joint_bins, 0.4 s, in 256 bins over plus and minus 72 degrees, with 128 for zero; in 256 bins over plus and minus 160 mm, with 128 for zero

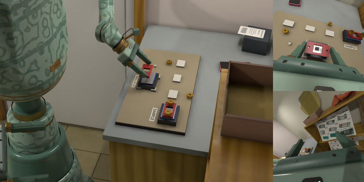R joints -24 48 40 106 -71 62 -61, 407 -446 384, 80 60 -10, 52 -76 -37, 110. L joints 4 65 -62 122 -5 -72 -59, 333 335 88, 73 15 -67, 20 -98 0, 79. Torso joints 453. Base. Camera 860 -967 1071, -31 72 -62, 92 40 1

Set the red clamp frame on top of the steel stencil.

128 128 128 128 128 128 128 255 130 126 128 124 127 132 127 177 128 128 128 128
